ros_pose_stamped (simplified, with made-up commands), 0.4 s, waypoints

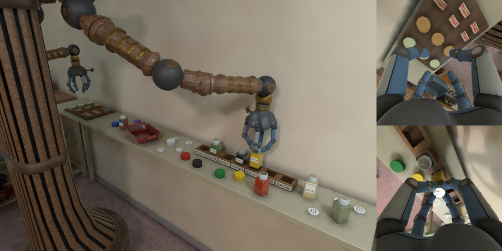R 513 -848 998, 0 0 -100, 25 -97 0, 27, tips 0 -23 178, 23 0 178, 0 24 178, -24 -1 179. L 441 558 1036, 1 0 -100, 0 -100 0, 75, tips 0 47 179, 47 0 179, 0 -47 179, -47 0 179. Base. Camera -476 -1263 1531, 71 59 -39, 64 -77 1
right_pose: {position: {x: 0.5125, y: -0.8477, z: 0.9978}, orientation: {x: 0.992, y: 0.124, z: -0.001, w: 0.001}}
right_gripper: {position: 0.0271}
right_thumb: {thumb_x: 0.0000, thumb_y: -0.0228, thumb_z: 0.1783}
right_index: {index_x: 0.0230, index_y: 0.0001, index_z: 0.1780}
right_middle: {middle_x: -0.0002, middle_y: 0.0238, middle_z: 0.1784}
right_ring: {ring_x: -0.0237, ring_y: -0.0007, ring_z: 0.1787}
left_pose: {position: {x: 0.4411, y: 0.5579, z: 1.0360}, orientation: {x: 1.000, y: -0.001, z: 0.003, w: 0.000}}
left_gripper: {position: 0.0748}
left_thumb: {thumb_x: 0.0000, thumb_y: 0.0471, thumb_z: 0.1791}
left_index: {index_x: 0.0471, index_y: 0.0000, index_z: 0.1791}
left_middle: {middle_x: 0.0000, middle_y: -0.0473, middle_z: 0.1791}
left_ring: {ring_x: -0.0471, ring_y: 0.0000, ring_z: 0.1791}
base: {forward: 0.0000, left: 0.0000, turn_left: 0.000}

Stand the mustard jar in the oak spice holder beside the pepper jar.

right_pose: {position: {x: 0.5123, y: -0.8471, z: 0.9778}, orientation: {x: 0.993, y: 0.121, z: -0.001, w: 0.001}}
right_gripper: {position: 0.0126}
right_thumb: {thumb_x: 0.0000, thumb_y: -0.0121, thumb_z: 0.1732}
right_index: {index_x: 0.0073, index_y: 0.0001, index_z: 0.1700}
right_middle: {middle_x: -0.0010, middle_y: 0.0061, middle_z: 0.1696}
right_ring: {ring_x: -0.0048, ring_y: -0.0017, ring_z: 0.1687}
left_pose: {position: {x: 0.4412, y: 0.5578, z: 1.0360}, orientation: {x: 1.000, y: -0.001, z: 0.003, w: 0.001}}
left_thumb: {thumb_x: 0.0000, thumb_y: 0.0472, thumb_z: 0.1791}
left_index: {index_x: 0.0472, index_y: 0.0000, index_z: 0.1790}
left_middle: {middle_x: 0.0000, middle_y: -0.0474, middle_z: 0.1791}
left_ring: {ring_x: -0.0472, ring_y: 0.0000, ring_z: 0.1790}
base: {forward: 0.0000, left: 0.0001, turn_left: 0.000}
